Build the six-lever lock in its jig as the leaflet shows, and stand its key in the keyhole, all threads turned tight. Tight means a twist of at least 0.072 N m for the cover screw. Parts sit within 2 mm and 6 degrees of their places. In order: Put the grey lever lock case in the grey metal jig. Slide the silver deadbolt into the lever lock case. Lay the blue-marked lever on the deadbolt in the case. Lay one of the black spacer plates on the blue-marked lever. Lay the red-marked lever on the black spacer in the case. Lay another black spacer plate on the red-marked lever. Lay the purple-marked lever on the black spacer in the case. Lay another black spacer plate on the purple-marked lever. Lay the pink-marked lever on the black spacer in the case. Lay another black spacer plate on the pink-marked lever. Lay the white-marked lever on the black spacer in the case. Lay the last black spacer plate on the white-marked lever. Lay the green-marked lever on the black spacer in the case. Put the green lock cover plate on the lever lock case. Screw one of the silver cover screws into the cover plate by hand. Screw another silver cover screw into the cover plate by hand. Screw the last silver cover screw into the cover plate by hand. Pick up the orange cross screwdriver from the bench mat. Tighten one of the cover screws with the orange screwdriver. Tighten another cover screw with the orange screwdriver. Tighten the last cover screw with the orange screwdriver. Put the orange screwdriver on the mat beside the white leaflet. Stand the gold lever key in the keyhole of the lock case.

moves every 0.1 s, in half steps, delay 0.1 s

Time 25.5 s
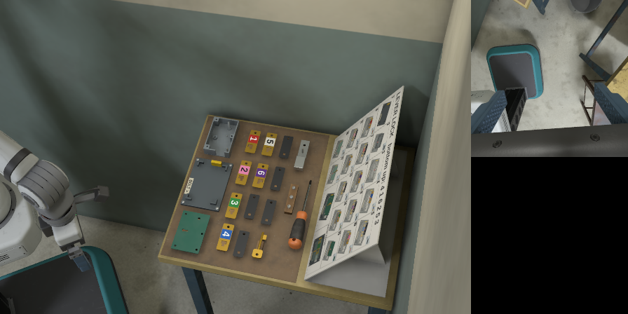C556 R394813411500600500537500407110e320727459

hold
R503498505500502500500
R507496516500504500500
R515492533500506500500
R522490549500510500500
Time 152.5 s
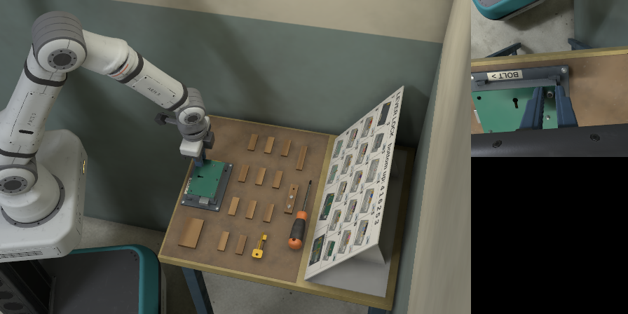C556 R447876501500600500515500599014e393743486

hold
R500498500
R500498500500500500493
hold
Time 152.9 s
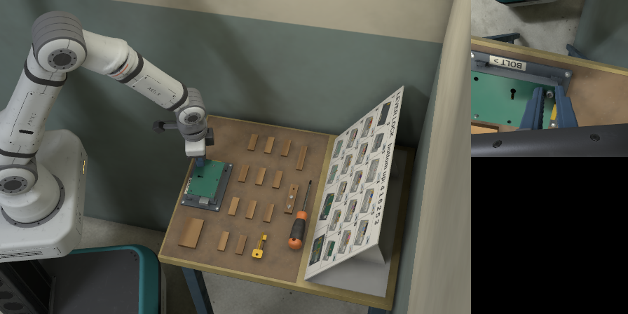C556 R447876501500600500496500600014e393743486

hold
R500500500
R500500500500508500500
R500500500500548500497
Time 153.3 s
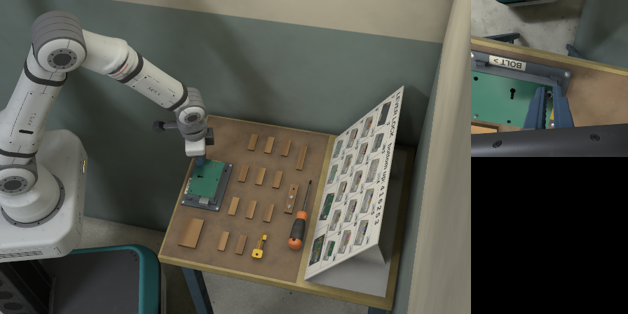C556 R447876501500600500496500600008e393743486

R500500500500588500500
R500500500500608500500
R500500500500612500500
R500500500500612500500
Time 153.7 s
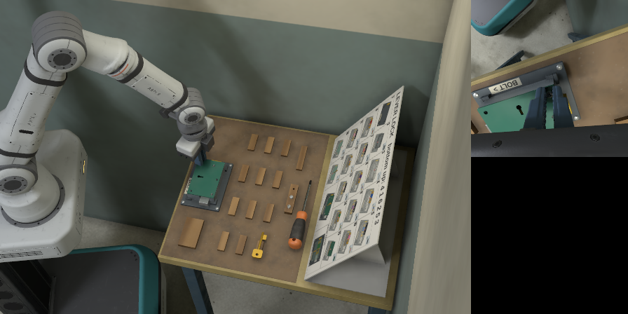C556 R447876501500600500557500582008e393743486

R500500500500610500500
R500500500500610500500
R500500500500612500500
R498500499499612502500
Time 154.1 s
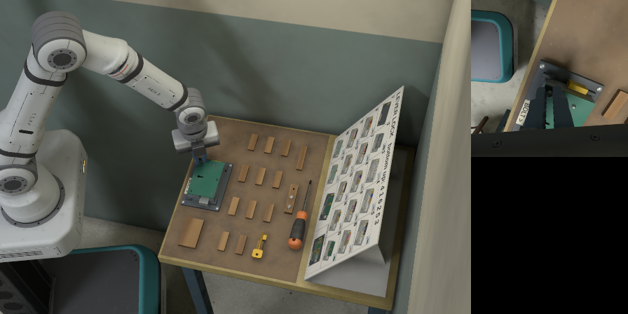C556 R447876501500600500599500513008e393743486

R498500499499612502500
R498500499500612500500
R498500499500612500500
R498500499499610502500
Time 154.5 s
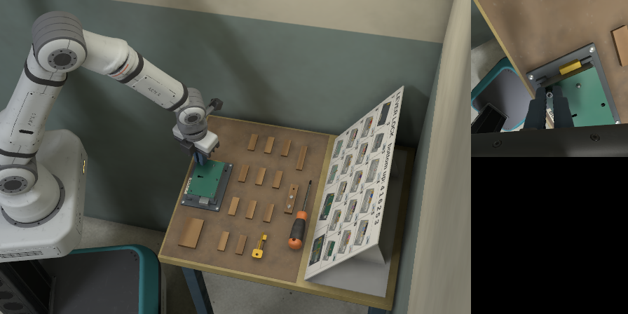C556 R447876501500600500576500435008e393743486

R498500499499610502500
R498500499498612499500
R498500499498612499500
R498500499500612500500
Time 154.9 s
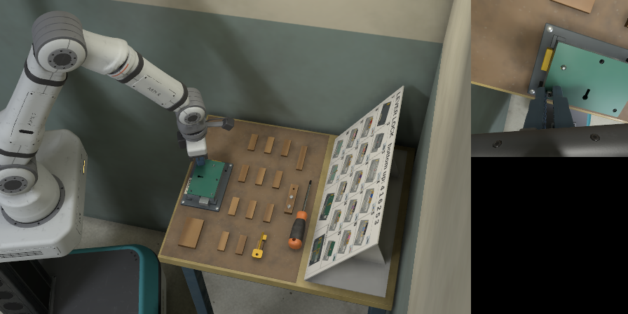C556 R447876501501600500502500400008e393743486

R498500499500612500500
R498500499500612500500
R500500500500610500500
R500500500500610500500
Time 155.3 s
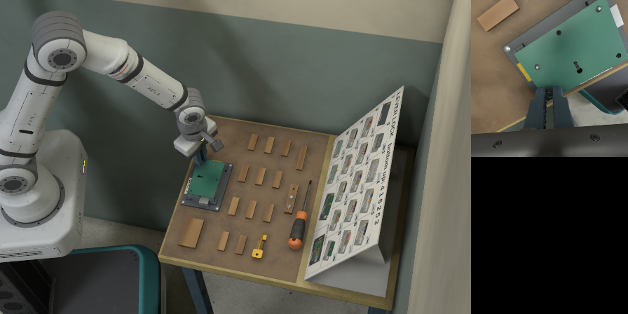C556 R447876501500600500427500431008e393743486

R500500500500612500500
R500500500500612500500
R500500500500612500500
R500500500500612500500
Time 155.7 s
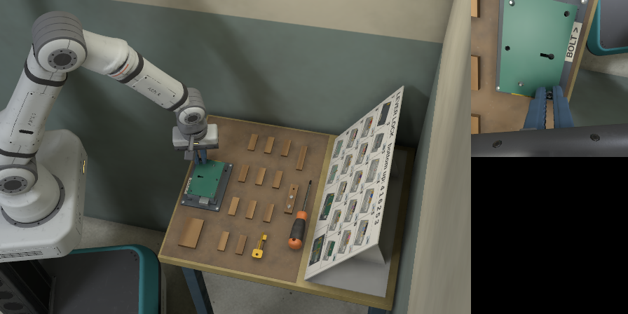C556 R447876501500600500400500508008e393743486

R500500500500612500500
R500500500500610500500
R500500500500604500500
R500500500500566500500
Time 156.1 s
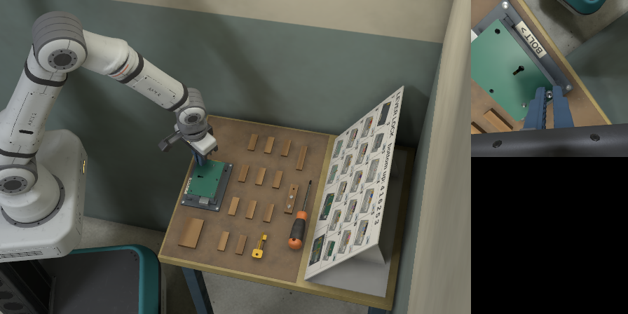C556 R447876501500600500438500579008e394743486

hold
hold
hold
R500500500500500500506
hold
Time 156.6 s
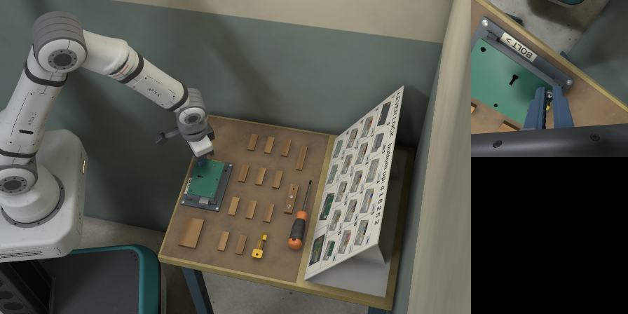C556 R447876501500600500454500589008e394743486

hold
hold
R500500500500474500500
R500500500500430500500
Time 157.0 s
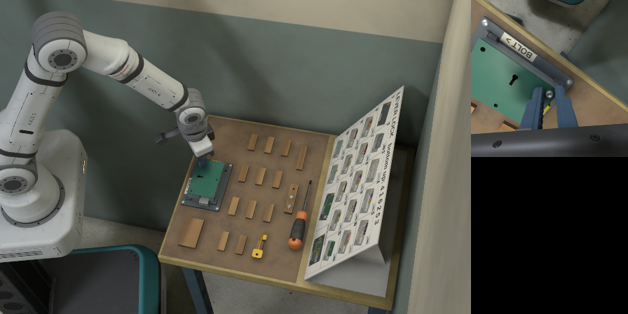C556 R447876501500600500455500589014e394743486

R500498500500400500500
R500498500500390500500
R500498500500390500500
R500500500500390500500
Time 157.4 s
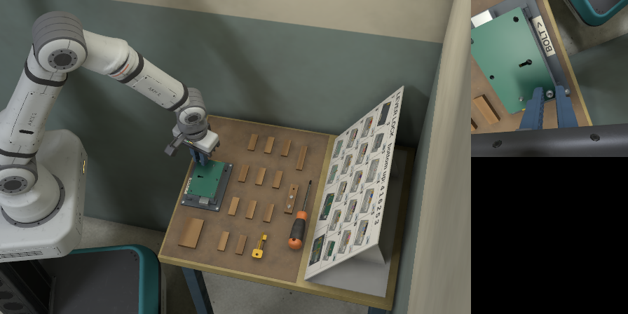C556 R447876501500600500410500543014e394743486

R500500500500388500500
R498500499502388501500
R498500499502388501500
R500500500500388500500
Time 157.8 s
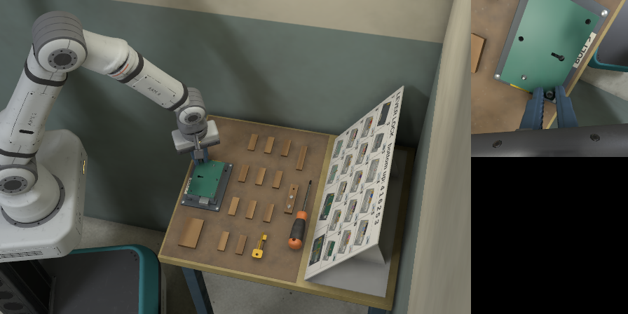C556 R447876501500600500407500462014e394743486

R500498500500388500500
R500498500500390500500
R500500500500390500500
R500500500500388500500
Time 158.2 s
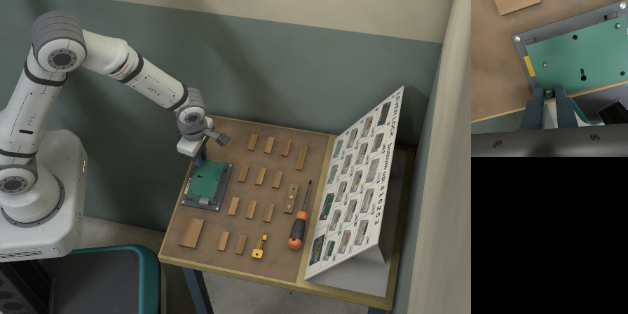C556 R447876501500600500466500406014e393743486

R500500500502388501500
R500500500502388501500
R500500500500388500500
R500500500500388500500
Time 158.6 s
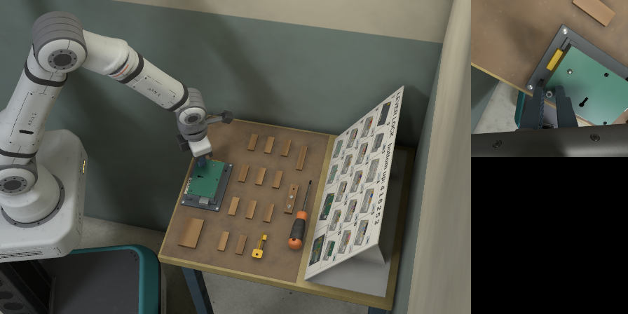C556 R447876501500600500547500412014e394743486

R500498500500390500500
R500500500500390500500
R499500502500388500500
R499500502500388500500
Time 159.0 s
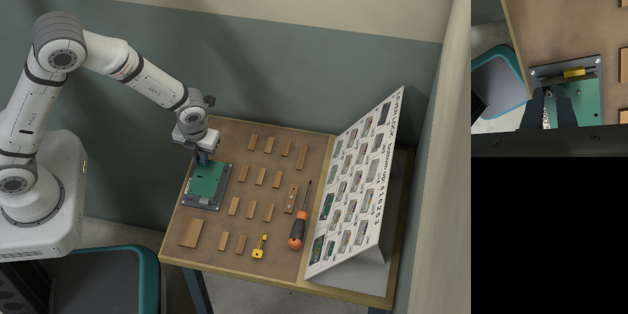C556 R447876501500600500597500475014e394743486

R500498500500388500500
R500498500502388501500
R500500500502388501500
R498500499501390498500
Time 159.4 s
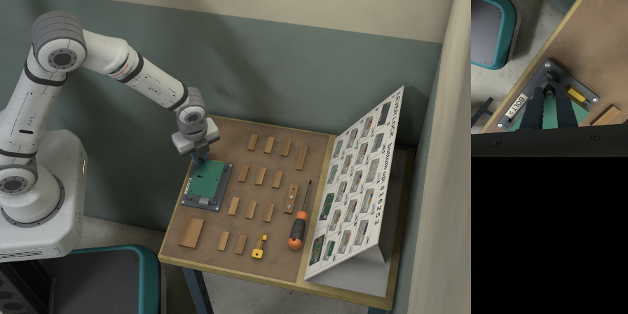C556 R447876501500600500583500556014e393743486

R498500499501390498500
R500500500500388500500
R500500500500414500500
R500500500500458500500
